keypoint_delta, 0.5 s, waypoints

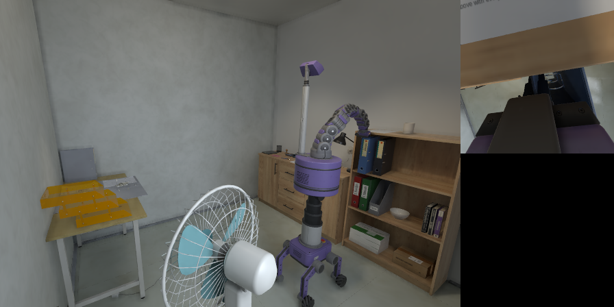R 1286 375 2129, 31 93 20, 52 0 -85, 7. Base. Camera 671, 0 22 98, 100 0 0

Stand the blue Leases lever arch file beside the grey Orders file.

R336495403512498495505498507 B500500500
